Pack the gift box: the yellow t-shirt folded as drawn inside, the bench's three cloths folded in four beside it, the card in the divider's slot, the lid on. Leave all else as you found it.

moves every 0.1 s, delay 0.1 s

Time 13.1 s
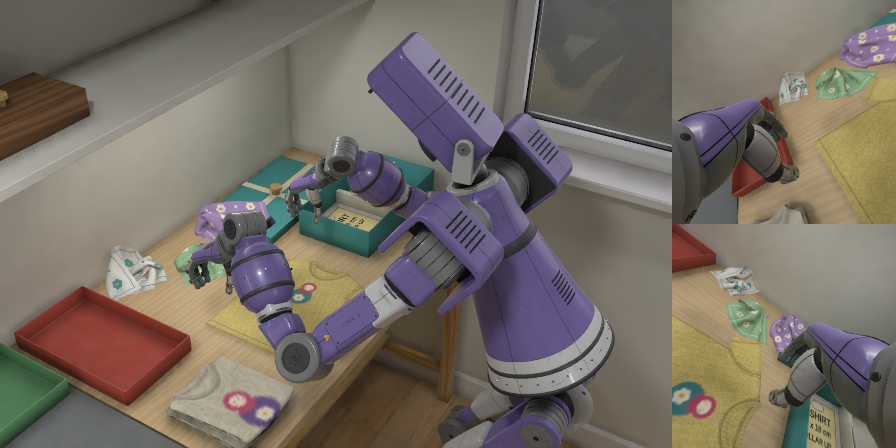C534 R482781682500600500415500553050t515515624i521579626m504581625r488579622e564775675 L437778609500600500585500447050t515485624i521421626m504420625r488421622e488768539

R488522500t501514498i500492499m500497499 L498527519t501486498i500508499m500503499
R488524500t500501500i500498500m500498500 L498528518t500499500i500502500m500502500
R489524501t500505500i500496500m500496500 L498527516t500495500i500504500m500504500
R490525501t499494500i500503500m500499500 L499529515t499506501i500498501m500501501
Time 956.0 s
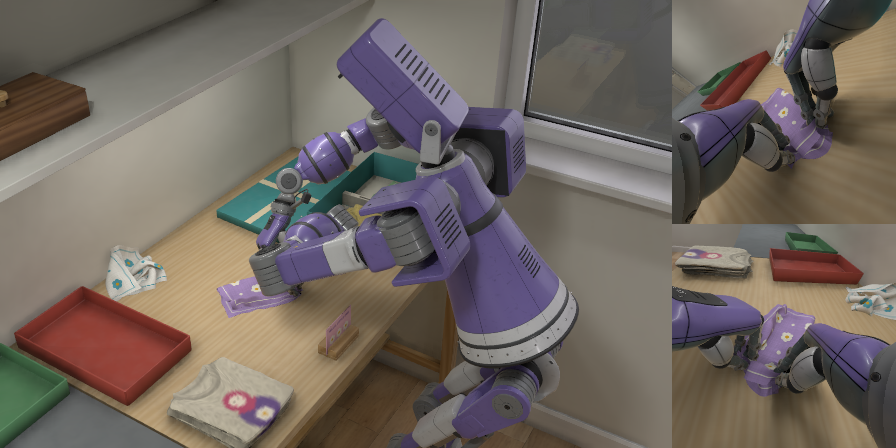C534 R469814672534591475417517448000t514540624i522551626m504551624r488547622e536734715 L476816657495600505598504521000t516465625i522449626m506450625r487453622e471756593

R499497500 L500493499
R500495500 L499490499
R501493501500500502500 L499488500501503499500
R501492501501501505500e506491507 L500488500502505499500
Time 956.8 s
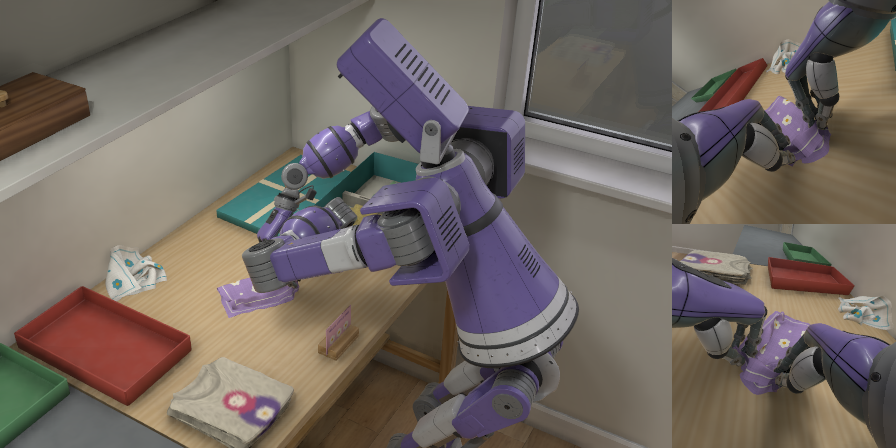C534 R469809672526594476415511448000t514540624i522551626m504551624r488547622e539729718 L476809656497600508599502513000t517464625i522449626m506450625r487453622e468751590

R500488499500500507500 L499488498502507499500
R500487499500500507500 L499489498503506499500
R500489500501500505500 L498491498502505499500
R500492500501500503500 L499494499
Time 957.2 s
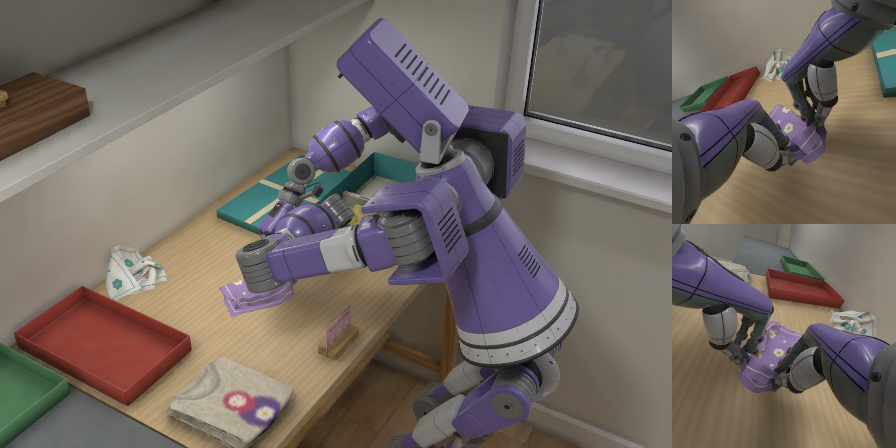C534 R468805672517596477414503448000t514540624i523551626m504551624r488547622e543726721 L475804656499599511600501504000t517464625i522449626m507450625r487453622e465748586

hold
L500499500500501500500
L500500500
R499500500
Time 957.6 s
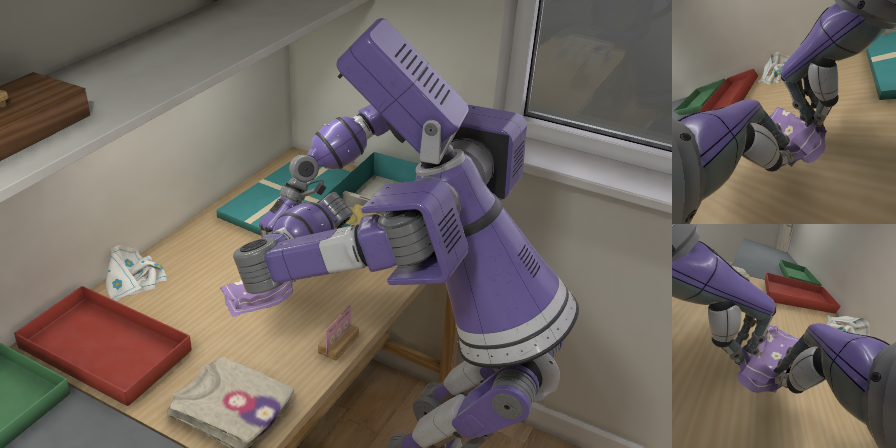C534 R468802672514597478414500448000t514540624i523551626m504551624r488547622e544725721 L475802656500599512600500500000t517464625i522449626m506450625r487453622e464747584

hold
hold
hold
R498494499500501501500 L498494498501502500500e496492496
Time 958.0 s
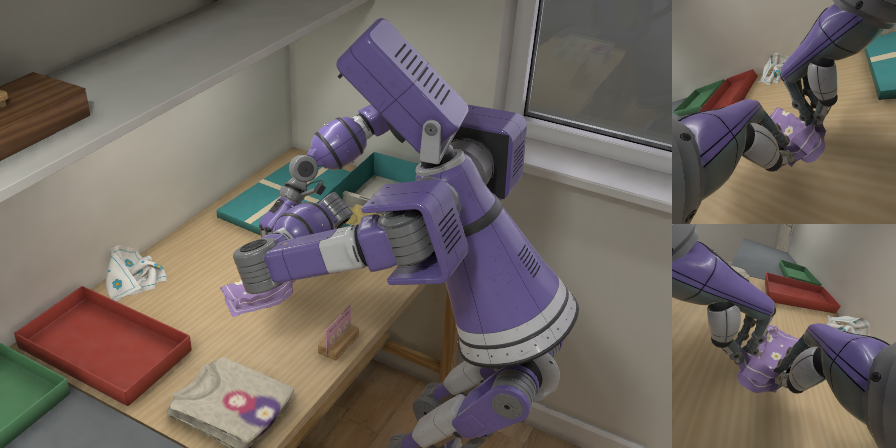C534 R468802672514597478414500449000t514540624i523551626m504551624r488547622e543725721 L475802656500599512600500500000t517464625i522449626m506450625r487453622e464747584

R495487498501502502500 L495487496501504501500
R492479498502504503500e497478499 L491479495501507501500
R491474497502505503500 L490474495501509501500
R491470499502505503500 L489470496501510501500
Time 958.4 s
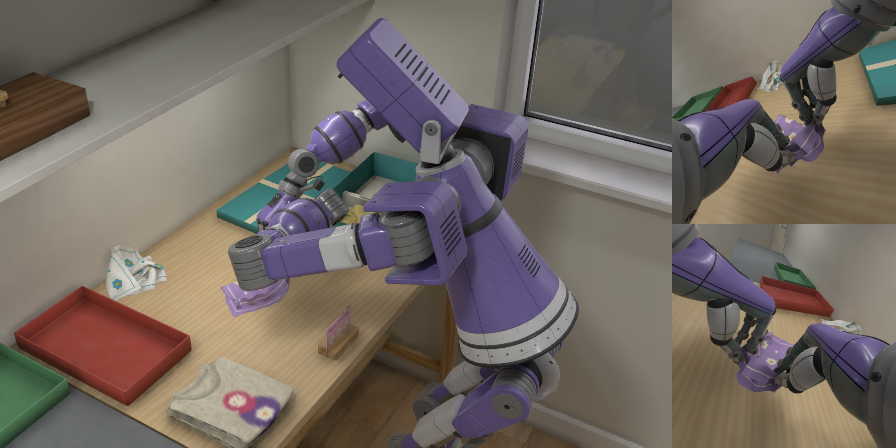C534 R466796671510597479412498452000t514540624i523551626m504551625r488547622e543720721 L472796655500599513600501493000t517464625i522449626m506450625r487453622e462743581

R492469501503505503500 L490469497500511501500
R493466503503507503500t505531484 L491467500500512501500
R494467505502508503500e504466497 L493467503501512501500e494477487
R495467508502508504500 L493467505501512502500e495476489
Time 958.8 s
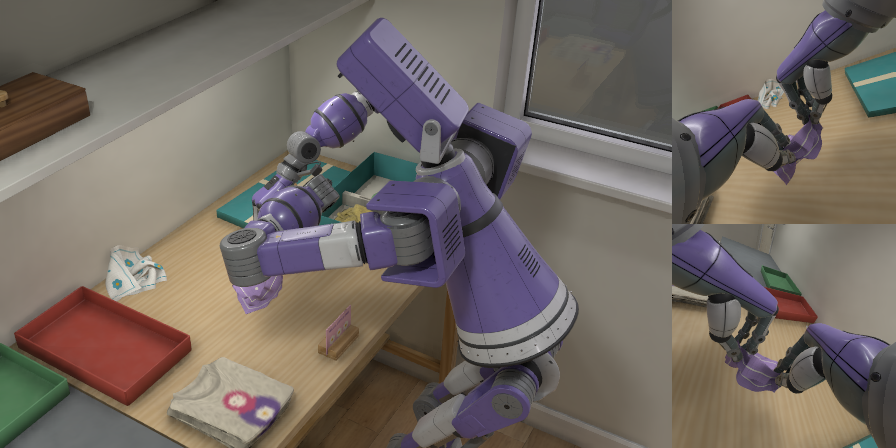C534 R463784671505598481409497458000t514540624i523551626m504551625r488547622e543709721 L469784654500599514598503479000t517464625i522448626m507450625r487453622e459734574

R497465510502509504500e510473499 L493466506500513502500
R498465511502510503500e514480502 L494466506500513501500
R500468512502509503500e515485503 L495468506500513501500
R501469513502508502500e515490504 L495469507501511501500i497523489
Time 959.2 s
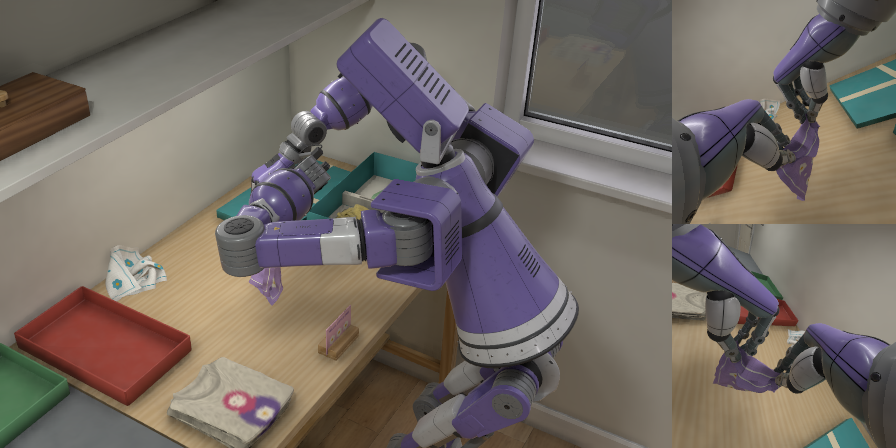C534 R461769675497599483404492472000t514540624i523551626m504552625r488547622e547697721 L465769657500599515592506460000t517463625i522448626m507450625r487453622e458725571

R502471514502508501500e516490504 L497471508500509500500
R504472517502508501500e516489503 L499472511500508500500
R506473520502507500500e518488503 L502473515500507500500
R509474522502507500500e520496506 L505474518500507500500
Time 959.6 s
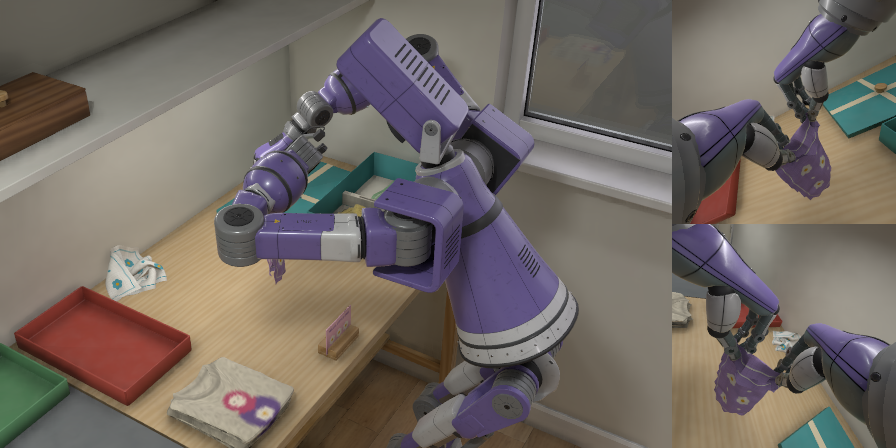C534 R462757680493599486402491482000t514540624i523551626m504552625r488547622e554692722 L464757661501599516586507449000t518463624i521447627m507450625r487453622e458718570

R510475524502507500500e522501508 L507474521500507500500
R511478524501506500500e523499507 L508477521500507500500
R511481522501505500500 L508481520500506500500
R510485519502505500500 L506484516500504500500
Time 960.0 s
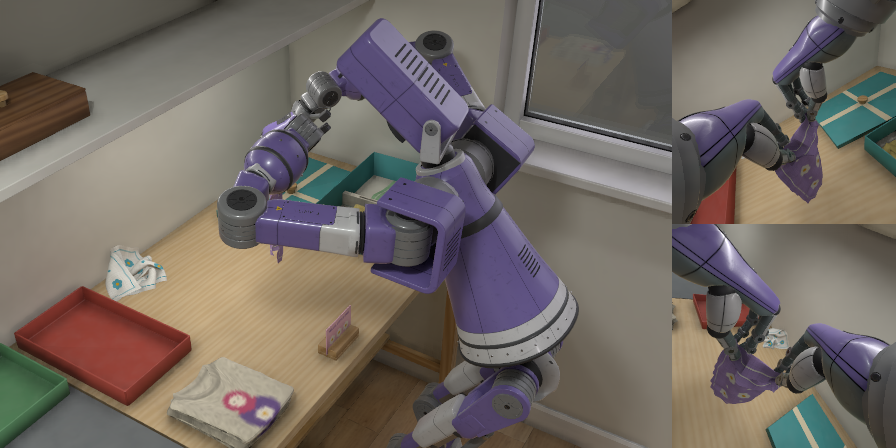C534 R467747689492599487401491491000t514540624i523551626m504552625r488547622e562691725 L467747670502599516581507441000t518463624i521447627m507450625r487453622e458713577

R507490514 L505489511500503500500
R504494509501502499500e506504503 L503494506
Re502504502
hold
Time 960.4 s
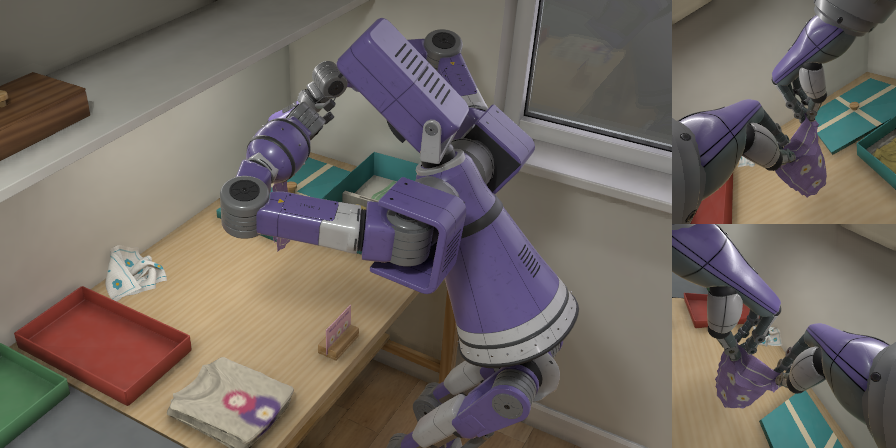C534 R469743693492599489401491495000t514540624i523551626m504552625r488547622e567691726 L469743675503599516579507439000t518463624i521447627m507450625r487453622e459710582

hold
hold
hold
hold
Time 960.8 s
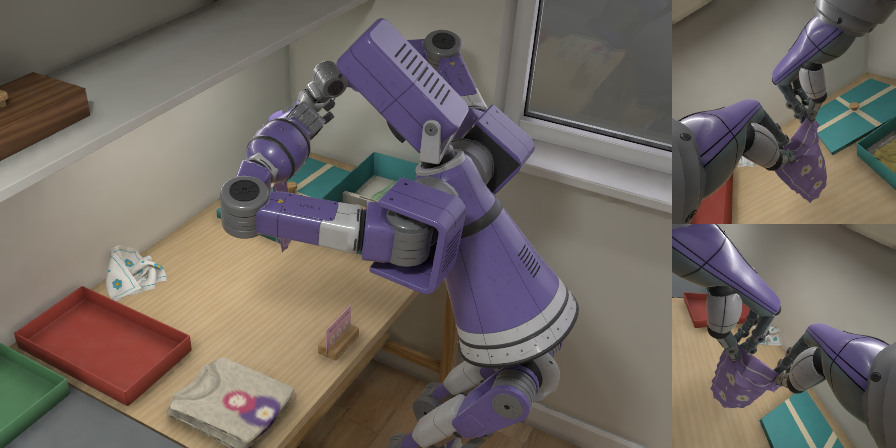C534 R469743693492599489400491495000t514540624i523551626m504552625r488547622e567691726 L469743675503599516579508439000t518463624i521447627m507450625r487453622e459710582

hold
hold
hold
hold
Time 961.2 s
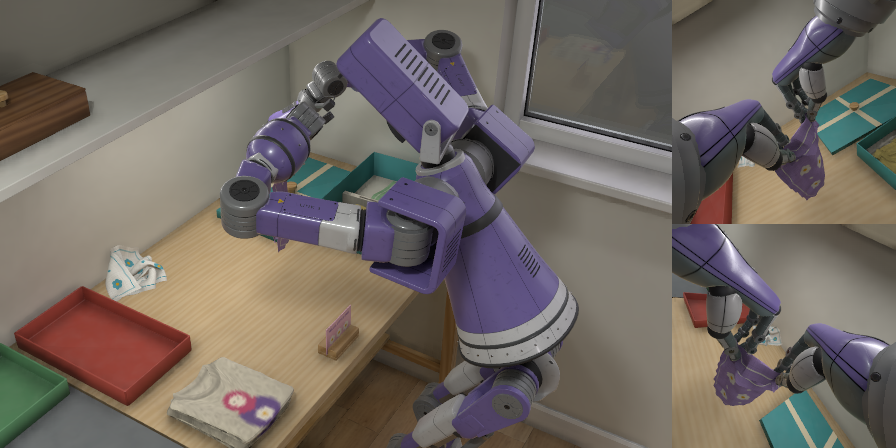C534 R469743693492599489400491495000t514540624i523551626m504552625r488547622e567691726 L469743675503599516579508439000t518463624i521447627m507450625r487453622e459710582

hold
hold
hold
hold
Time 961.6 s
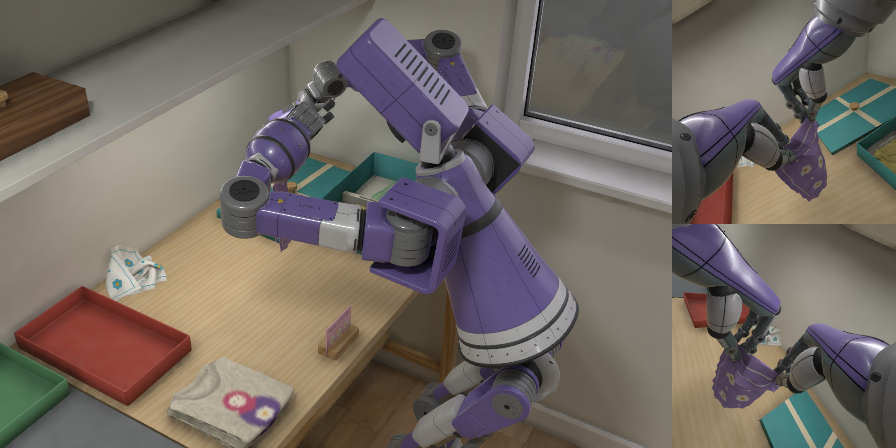C534 R469743693492599489400491495000t514540624i523551626m504552625r488547622e567691726 L469743675503599516579508439000t518463624i521447627m507450625r487453622e459710582

hold
hold
hold
hold
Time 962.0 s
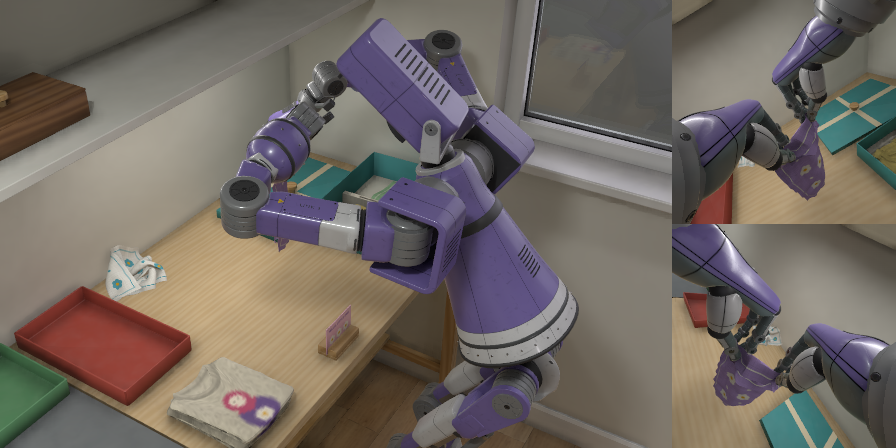C534 R469743693492599489400491495000t514540624i523551626m504552625r488547622e567691726 L469743675503599516579508439000t518463624i521447627m507450625r487453622e459710582

hold
hold
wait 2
R501500506 L501500504499502499500
R503500510501501500500 L502499509499503499500
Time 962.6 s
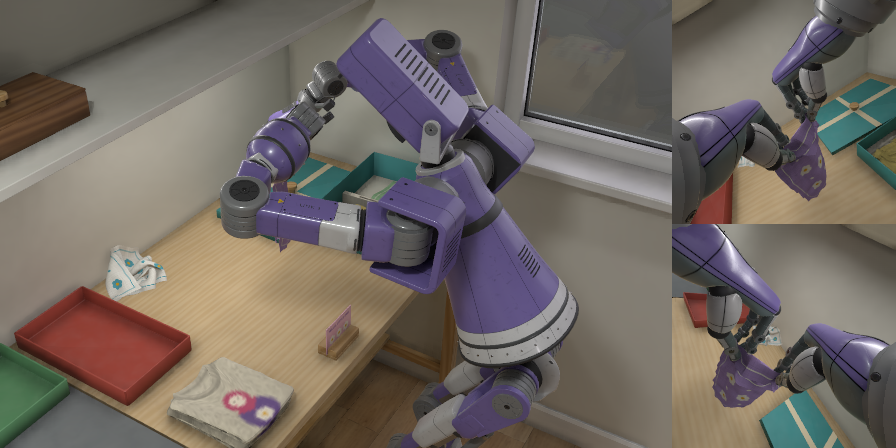C534 R469743693492599489400491495000t514540624i523551626m504552625r488547622e567691726 L469743675503599516579508439000t518463624i521447627m507450625r487453622e459710582

R504499515501503500500 L503499516500504499500
R505499519502504500500 L504498520501505500500
R506499522502503500500 L505498523501506500500
R506499522502502500500 L505499523500506500500
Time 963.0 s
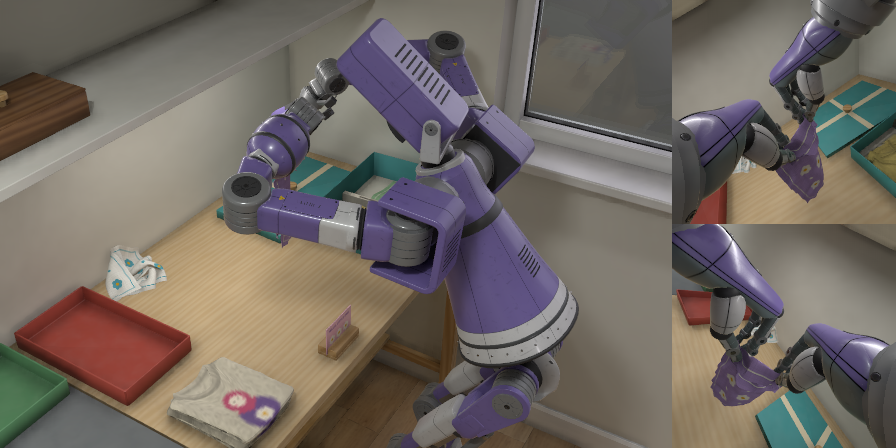C534 R470743698492599490400491498000t514540624i523551626m504552625r488547622e570692727 L470743681505599515575507434000t518463624i521447626m507450625r487453622e460711587

R506499522 L506499523500505499500
R506499524502500500500 L506499524500504500500e507496521
R506499524502500500500 L506500524500504500500
R506500524502501500500e508501501 L506500523500504500500
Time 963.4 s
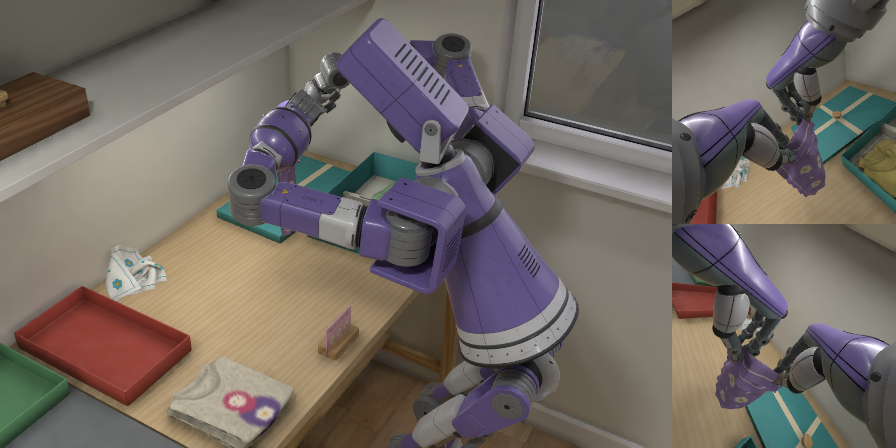C534 R473742707491599492400491499000t514540624i523551626m504552625r488547622e574695728 L472742690506599515570506429000t518463624i521447626m507450625r487453622e462710595

R504500519 L504499518500503500500
R503500513 L503499512500502500500
R502500507501500500500 L501500506
L501500502500501500500
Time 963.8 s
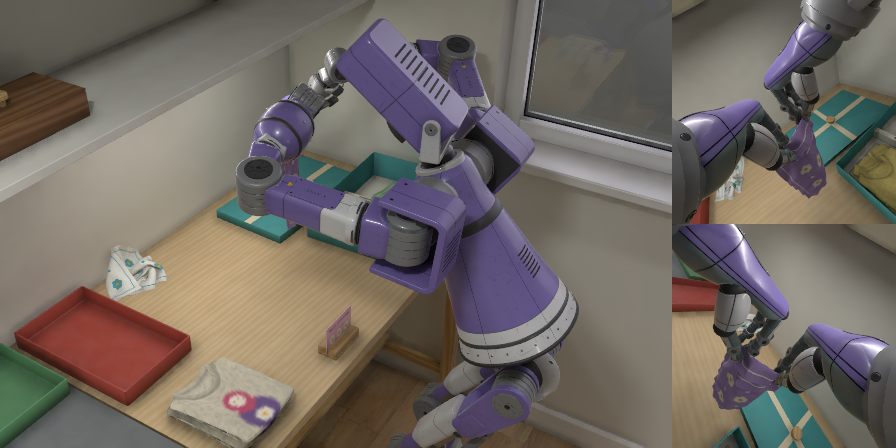C534 R475742715491599494400491500000t514540624i523551626m504552625r488547622e577695729 L474742697507599514567506426000t518463624i521447626m507450625r487453622e465710601

hold
hold
hold
hold
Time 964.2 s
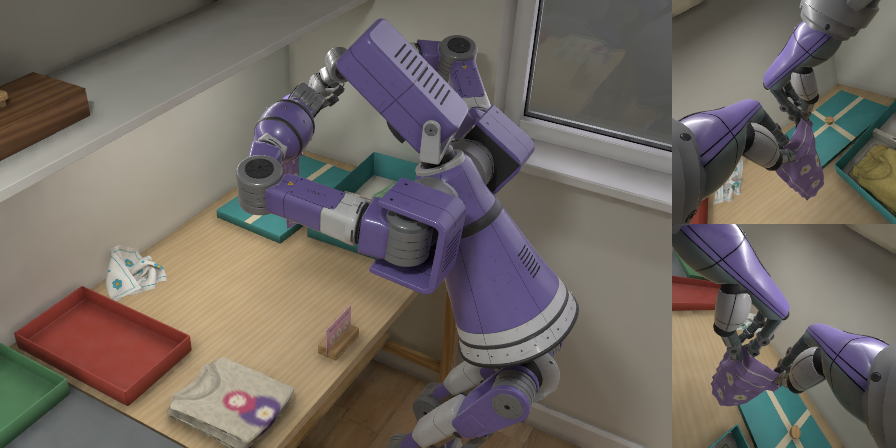C534 R475742716491599495400491500000t514540624i523551626m504552625r488547622e577695729 L474742698507599514566506426000t518463624i521447626m507450625r487453622e465710602

hold
B500500499
B500500491
B500499478
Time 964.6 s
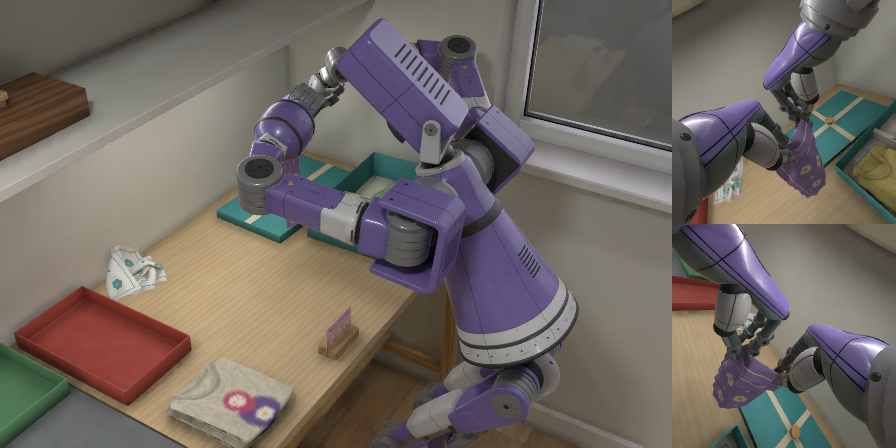C534 R475742716491599495400491500000t514540624i523551626m504552625r488547622e578695729 L474742698507599514566506426000t518463624i521447626m507450625r487453622e465710602

R500501501 B500499463
B500499450
B500498439
B500498430
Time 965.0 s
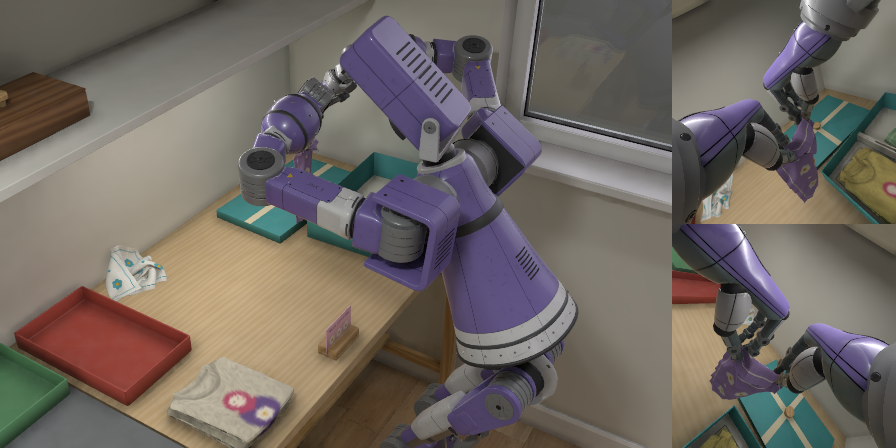C534 R486742725491599495401491510000t514540624i523551626m504552625r488547622e589695728 L484742708508599513559506420000t518463624i521447626m507450625r487453622e465710612

B500498425
B500498423
B500498426
B500498430
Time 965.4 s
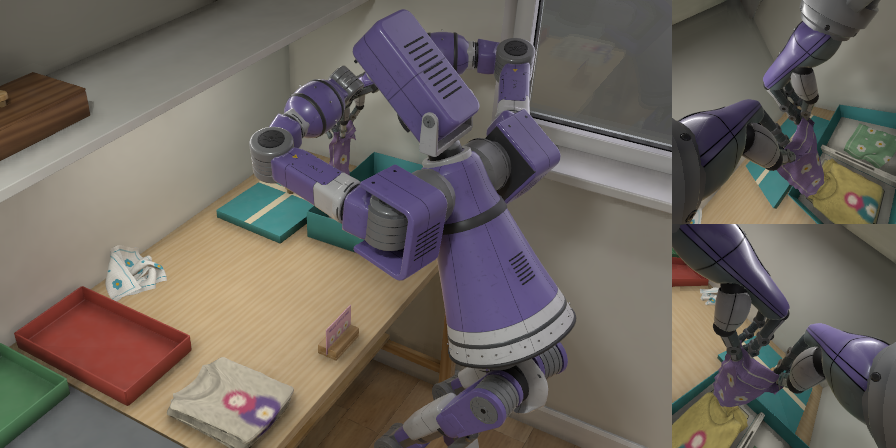C534 R514742741490599497405491530000t514540624i523551626m504552625r488547622e615696723 L508742725511599511541506409000t518463624i521447626m507450625r487453622e470710636

B500498440
B500498451
B500499463
B500500477
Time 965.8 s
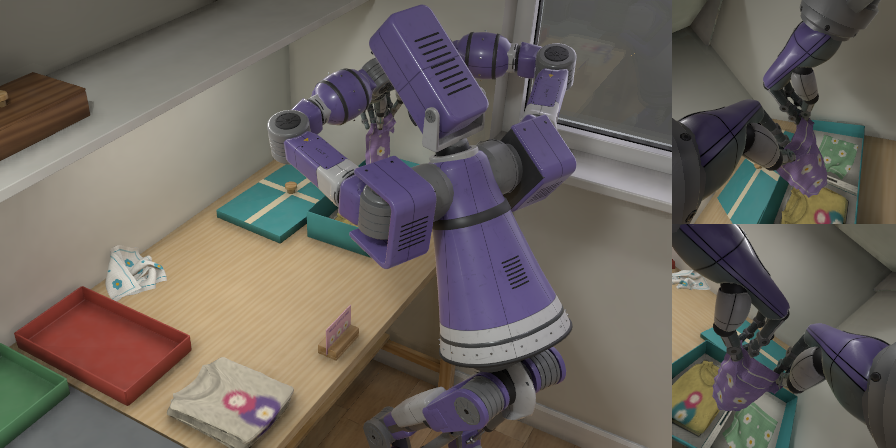C534 R541742751489599499412491547000t513540624i523551626m504552625r488547622e637696714 L532742736513599509524506403000t518463624i521447626m507450625r487453622e478710655

hold
hold
hold
hold
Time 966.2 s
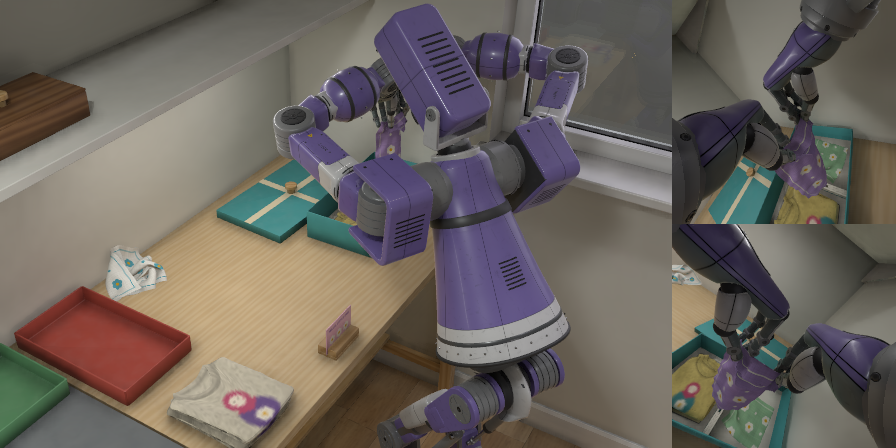C534 R546742752489599500414491550000t513541624i523551626m504552625r488547622e641696711 L537742737513599509520506402000t518463624i521447626m507450625r487453622e480710659

hold
R500500500 L500500500
hold
hold
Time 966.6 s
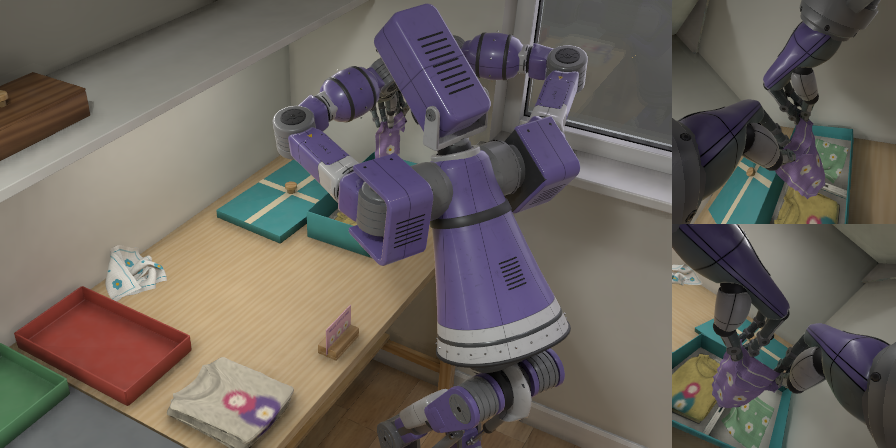C534 R546742752489599500414491550000t513541624i523551626m504552625r488547622e641695711 L537742737513599509520506402000t518463624i521447626m507450625r487453622e480710659

hold
hold
hold
hold
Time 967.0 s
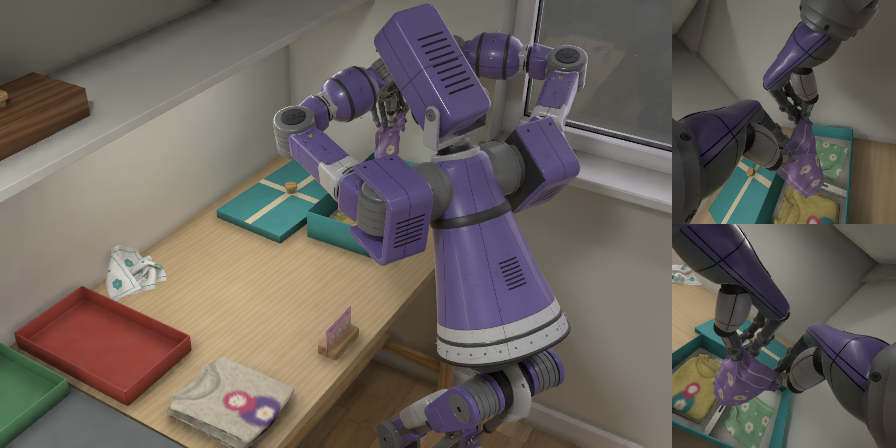C534 R546742752490599500414491550000t513541624i523551626m504552625r488547622e641695711 L537742737513599509520506402000t518463624i521447626m507450625r487453622e480710659

hold
hold
hold
R504501504 L503500503
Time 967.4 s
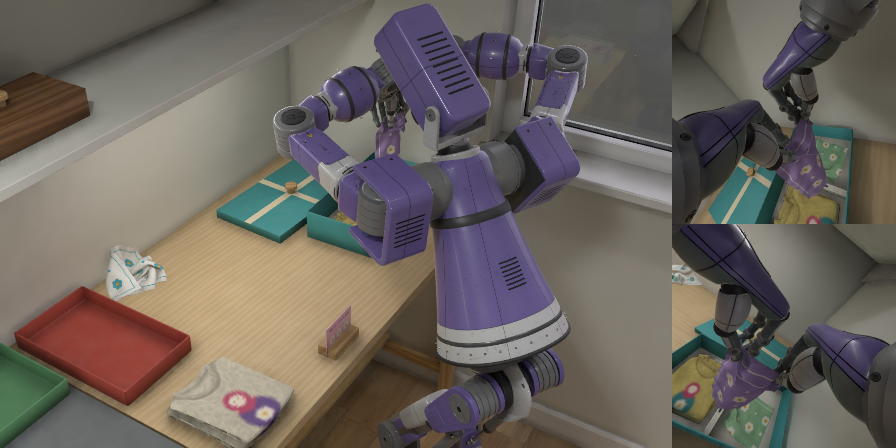C534 R546742752490599500414491550000t513541624i523551626m504552625r488547622e641695711 L537742737513599509520506402000t518463624i521447626m507450625r487453622e480710659

R508501508 L508500507500501500500
R512501512 L513500512
R515502514501500499500 L515501514500501500500
R516502515 L516502514500502500500
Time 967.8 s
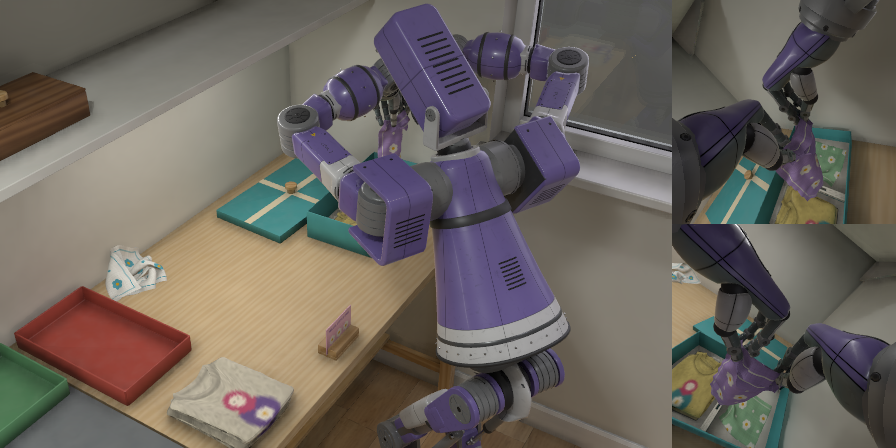C534 R548742754490599500414491550000t513541624i523551626m504552625r488547622e642697711 L539742739513599509519506402000t518463624i521447626m507450625r487453622e483710661

R516502514501500499500 L516502513
R516503513501501499500 L516503512500502500500
R516506512502501499500 L517505511e518499509
R516510510 L517509509500502500500e514497506
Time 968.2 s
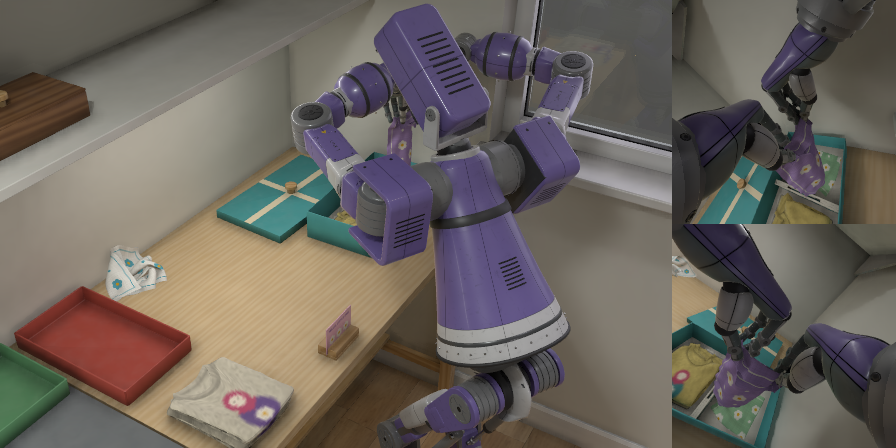C534 R556743760491600501414492551000t513541624i523551626m504552625r488547622e645699711 L547743746513599508517506402000t518463624i521447626m507450625r487453622e491710665

R516514509501501499500e508505497 L516513508500503500500e512496505
R514518508501501499500 L514517507500503500500e510502504
R511519506502501499500 L511519504500503500500e508506504
R508522503 L507522502
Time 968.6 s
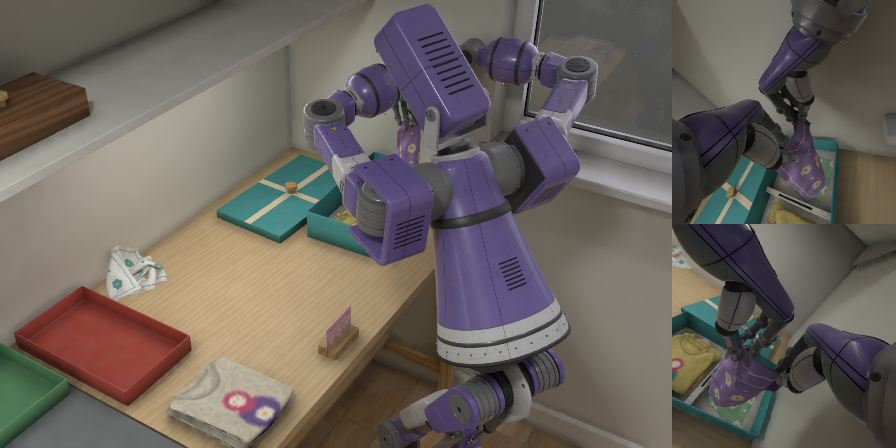C534 R561747763492600502414492551000t513541624i523551626m504552625r488547622e648702709 L553747749513599507513506401000t518463624i521447626m507450625r487453622e496710668

R504521501501501500500 L504521500
R502522500 L502522499
R501520500 L501520498
R501515500 L500515499
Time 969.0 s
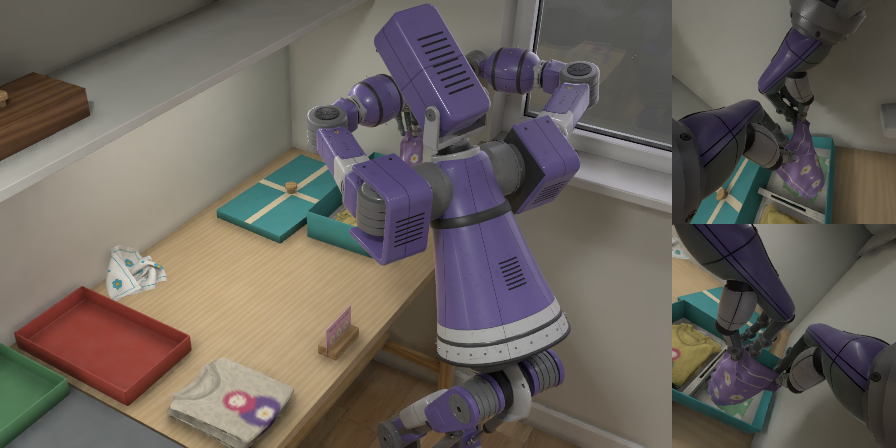C534 R564757764492600504415491552000t513541624i523551626m504552625r488547622e650705709 L555757750513599507512505401000t518463624i521447627m507450625r487453622e498714668

R500511500 L500512499
R500507501
R500503501 L500503499
hold
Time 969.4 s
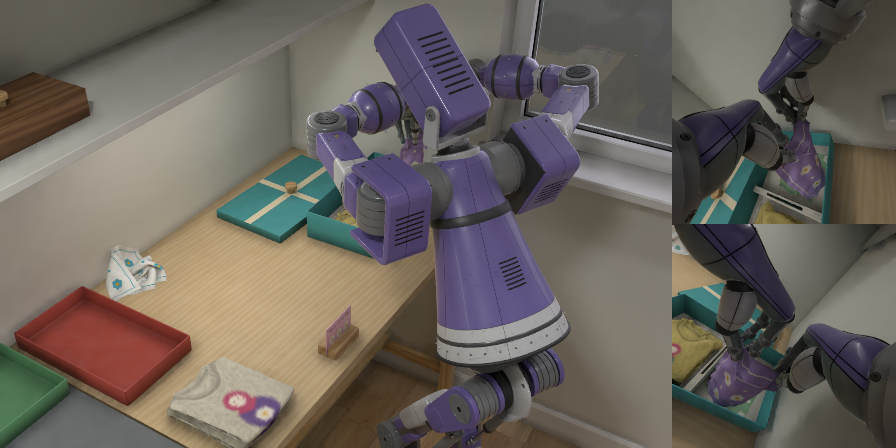C534 R564761764492600504415491552000t513541624i523551626m504552625r488547622e650706709 L555761750513599507512506401000t518463624i521447627m507450625r487453622e497717668

hold
hold
hold
hold
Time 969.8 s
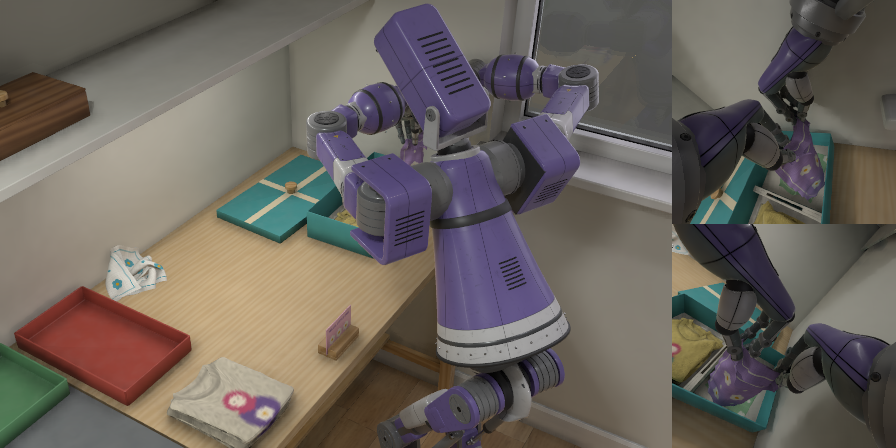C534 R564762764492600504415491552000t513541624i523551626m504552625r488547622e650706709 L555761750513599507512506401000t518463624i521447627m507450625r487453622e497717668

hold
hold
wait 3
R499505501 L499505500
R498510502 L497510501
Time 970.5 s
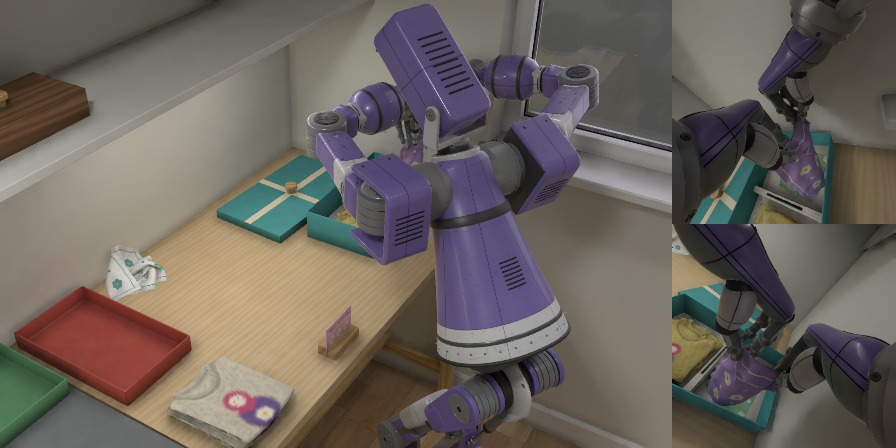C534 R564762764492600504415491552000t513541624i523551626m504552625r488547622e650706709 L555762750513599507512506401000t518463624i521447627m507450625r487453622e497717668

R496515504 L495515502
R494517505 L493517503
R490518506 L491519505
R488518508e484500509 L488519507e498507499
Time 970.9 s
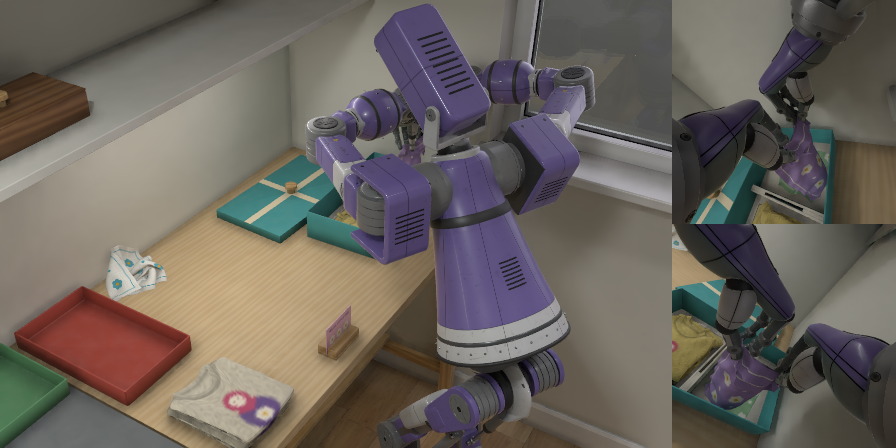C534 R563767765492600504415491552000t513541624i523551626m504552625r488547622e648708711 L554767751513599507512506401000t518463624i521447627m507450625r487453622e497720668

R486517509 L486517508
R485516510 L485516508
R485517510 L485518508
R486516510 L485517509
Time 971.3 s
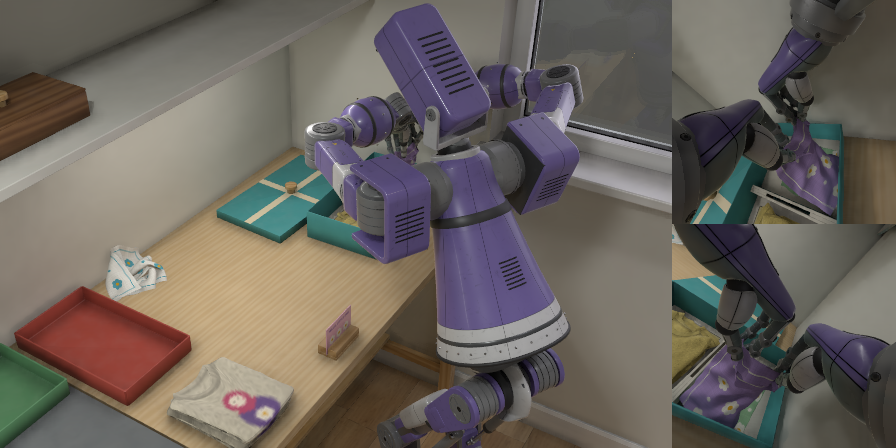C534 R556775769492600504415492552000t513541624i523551626m504552625r488547622e641708715 L548775754513599507512505401000t518463624i521447627m507450625r487453622e496723668

R486516510 L485516509
R485516510 L485516509
R484515510 L484515509
R484515511 L484516509
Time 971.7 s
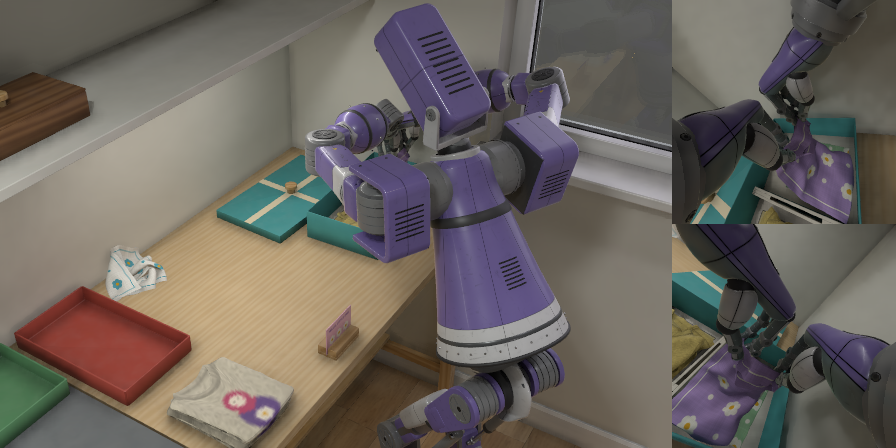C534 R551781773492600504415492552000t513541624i523551626m504552625r488547622e634711718 L542781758513599507512505401000t518463624i521447627m507450625r487453622e496727668

R485515511 L484515509
R485515510 L485516509
R484514510 L485515509
R484515511 L484515509
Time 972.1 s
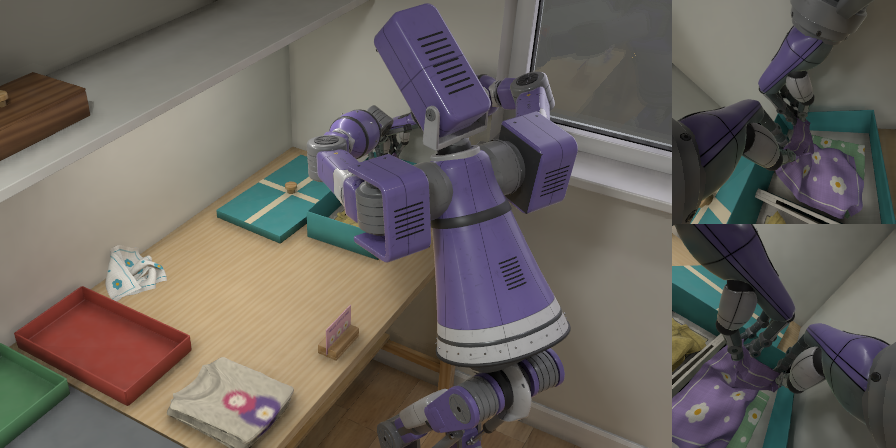C534 R545786776492600504415492552000t513541624i523551626m504552625r488547622e625716721 L536786762513599507512505401000t518463624i521447627m507450625r487453622e498731667

R484515511 L484515509
R485515510 L484515509
R485513510 L485514508
R487512509e479509501 L486512507
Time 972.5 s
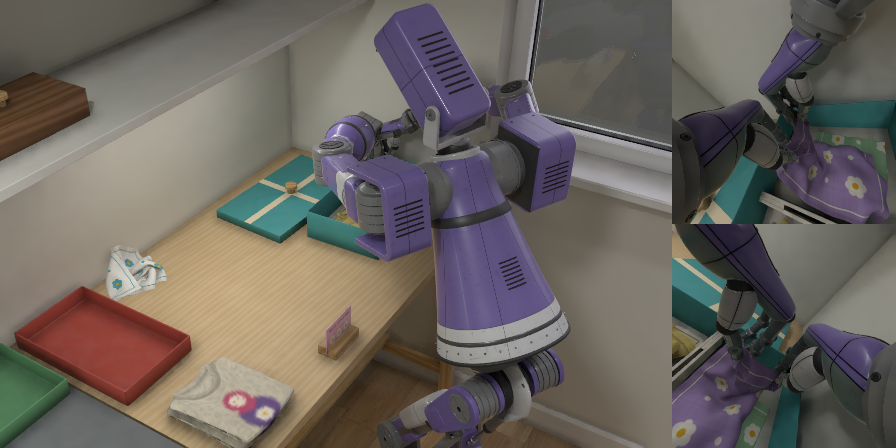C534 R539792780492600504415492552000t513541624i523551626m504552625r488547622e617722722 L530792766514599507512505401000t518463624i521447627m507450625r487453622e501735668

R490510507 L490510506
R493506505 L492508504
R497504503
hold
